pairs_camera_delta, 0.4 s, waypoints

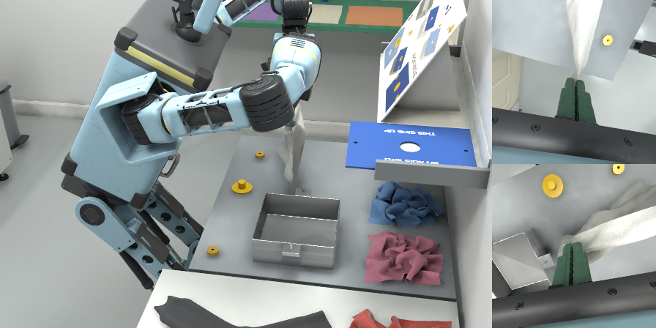R 111 -114 1717, -11 81 57, 31 -52 80, 2. L 136 -254 1877, 2 85 53, -99 -5 12, 2. Base. Camera 1041, -2 -84 -53

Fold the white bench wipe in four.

R: position x=-24 y=-23 z=-11 rotation rx=+0.4 ry=-0.9 rz=+1.3 grip=+2 | L: position x=-26 y=-24 z=-11 rotation rx=+0.1 ry=-0.5 rz=-0.1 grip=-2 | base forward=+0 left=+0 turn_left=+0.0
